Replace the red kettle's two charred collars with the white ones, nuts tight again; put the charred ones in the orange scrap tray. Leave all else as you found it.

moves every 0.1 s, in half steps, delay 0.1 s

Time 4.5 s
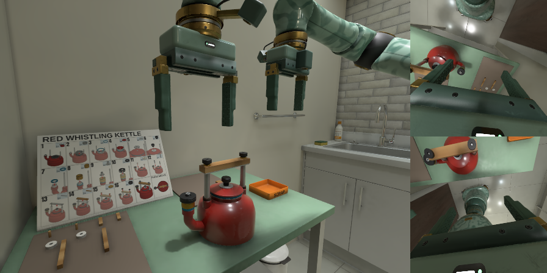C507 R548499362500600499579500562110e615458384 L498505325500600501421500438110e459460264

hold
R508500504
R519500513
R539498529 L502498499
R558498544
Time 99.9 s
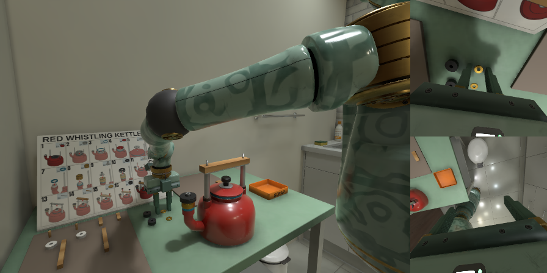C507 R625486458499600502585500553110e694435431 L464585402500600500585500553030e484500339

hold
hold
L500482500
L502462499500498500500
L509436495500490500500
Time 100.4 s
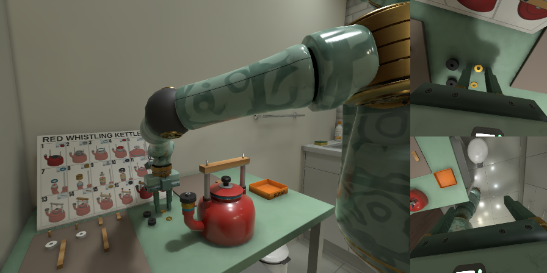C507 R625486458499600502585500553110e694435431 L464581402500600500584500554030e483497338

L520416489500476500512
L531404486500462500500
L541404483499450498500e486446463
L545404483497444499500
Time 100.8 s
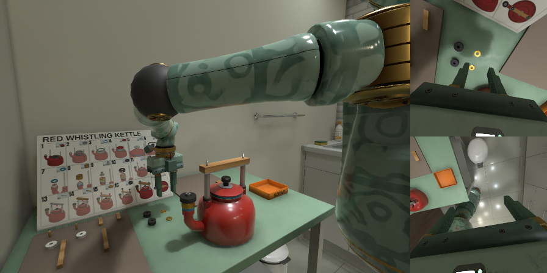C507 R625486458499600502585500553110e694435431 L469563399499600501568500573042e480487330

L545404483497444499500
L544404481497444499500
L544404480499444498500
L546404481499442498500
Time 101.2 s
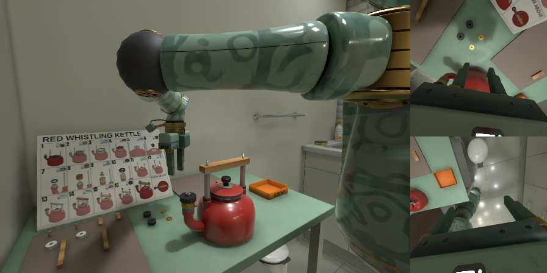C507 R625486458499600502585500553110e694435431 L478543396499600501534500594042e479479323

L552410479497442499500
L563420475497438499500
L576436469497436499500
L587456464497438499500
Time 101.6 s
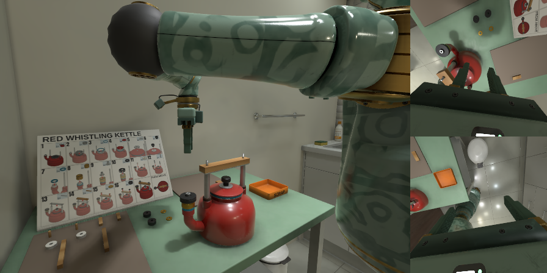C507 R625486458499600502585500553110e694435431 L491526391499600500490499600042e479474319

L595476461499442498500
L597490462499444498500
L591500464497448499500
L567512472497462499500
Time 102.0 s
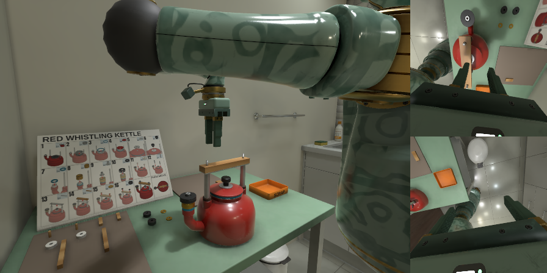C507 R625486458499600502585500553110e694435431 L510523383499600500452499588042e479475318

L539520483499478498500
L517516493
L506506498
hold
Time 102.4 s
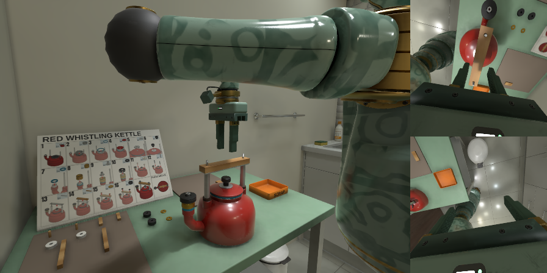C507 R625486458499600502585500553110e694435431 L515526381500600500444500583042e478477319

hold
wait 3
L499512498
L499526498
L499542498
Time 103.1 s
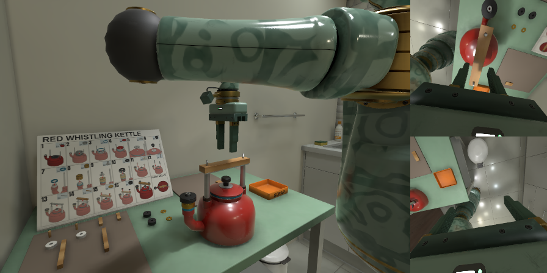C507 R625486458499600502585500553110e694435431 L515528381500600500444500583042e478478318

L499548498
L499538498
L502524499
L502510499
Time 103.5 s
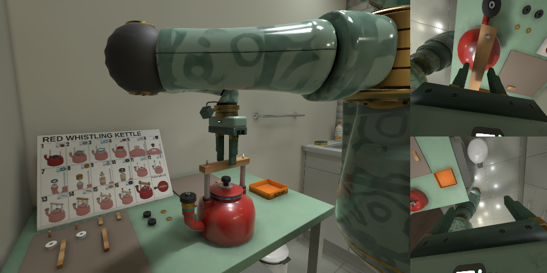C507 R625486458499600502585500553110e694435431 L515536381500600500444500583042e478482318

hold
L500500500
L500500500500500500496
hold
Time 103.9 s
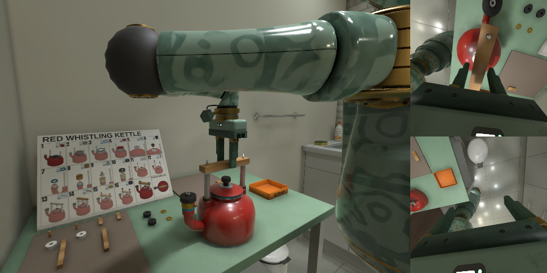C507 R625486458499600502585500553110e694435431 L515537381500600500444500583038e478482318

L500498500500500500496
hold
L499500498500500500496
hold
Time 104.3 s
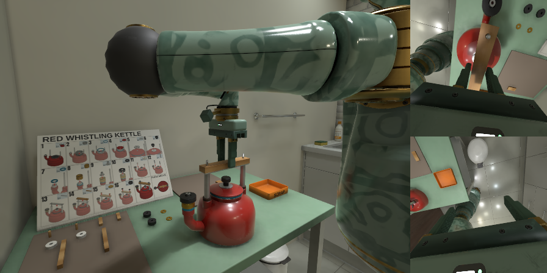C507 R625486458499600502585500553110e694435431 L515537381500600500444500583030e478482318

L502500499500500500496
hold
L500498500500500500496
hold
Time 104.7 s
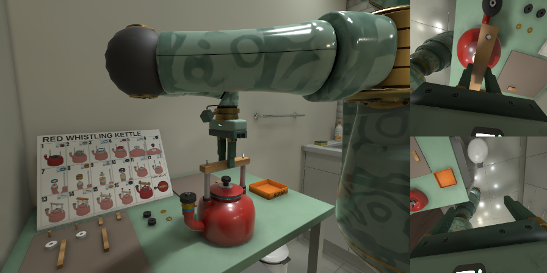C507 R625486458499600502585500553110e694435431 L515537381500600500444500583027e478482318

L499500498500500500496
hold
hold
L502484499
L500466500
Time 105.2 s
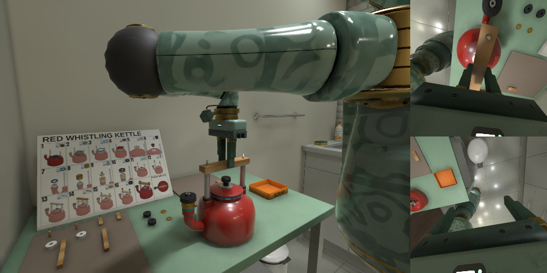C507 R625486458499600502585500553110e694435431 L515536381500600500444500583027e478482318

L500444500
L499432504e502462506
L495442535
L487460569
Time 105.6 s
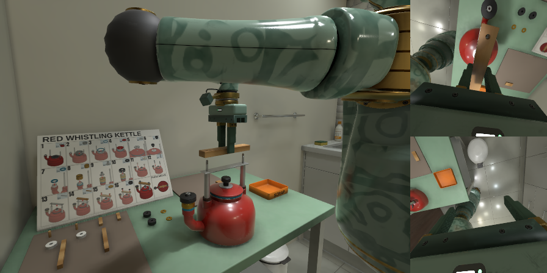C507 R625485458499600502585500553110e694435431 L514524384500600500444500583027e479475321

L480486595
L477506604501502502500
L478528602
L481548592503502501500
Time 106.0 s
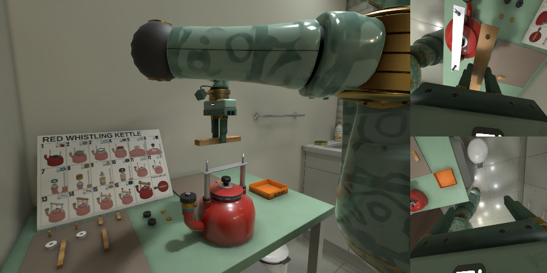C507 R625486458499600502585500553110e694435431 L510524404500600499445501583027e482474338

L485572576
L487588559
L489600545503502501500
L490606539
